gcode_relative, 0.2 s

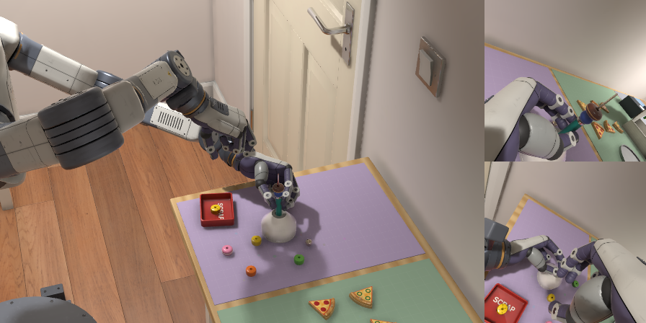R 509 -214 992, 0 1 -100, 98 -19 0, 32, tips 15 23 124, 24 70 125, 7 70 125, -10 40 66, -21 40 59. L 602 -263 876, -20 -96 -21, -98 20 -1, 6, tips 16 -35 125, 24 -55 126, 7 -57 125, -10 -43 56, -22 -42 51. Camera 179 -1392 1973, 23 74 -63, 95 -30 -1

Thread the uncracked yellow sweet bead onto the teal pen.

T1 G91 G1 X17.1 Y-36.1 Z-6.8 A-0.3 B0.2 C-11.0 S32.0
T1 M100 (little) 0.2 -1.0 0.4
T2 G91 G1 X0.0 Y0.1 Z0.0 A0.0 B0.0 C0.0 S0.0
